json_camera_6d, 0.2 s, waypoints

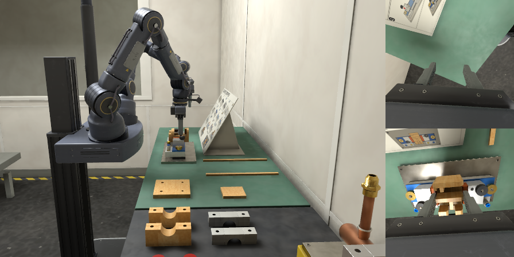R -56 10 1401, 0 97 24, 3 24 -97, 56. L -50 -134 1770, 1 97 23, -91 10 -40, 60. Base. Camera 449, 0 -97 -24
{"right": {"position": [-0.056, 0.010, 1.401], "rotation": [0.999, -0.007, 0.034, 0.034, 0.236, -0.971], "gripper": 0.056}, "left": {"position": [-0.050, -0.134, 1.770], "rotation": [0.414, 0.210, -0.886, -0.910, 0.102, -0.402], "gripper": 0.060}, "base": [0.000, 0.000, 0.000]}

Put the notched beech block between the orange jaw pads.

{"right": {"position": [-0.056, 0.015, 1.402], "rotation": [0.999, -0.007, 0.034, 0.034, 0.236, -0.971], "gripper": 0.046}, "left": {"position": [-0.050, -0.134, 1.770], "rotation": [0.414, 0.210, -0.885, -0.910, 0.102, -0.402], "gripper": 0.060}, "base": [0.000, 0.000, 0.000]}
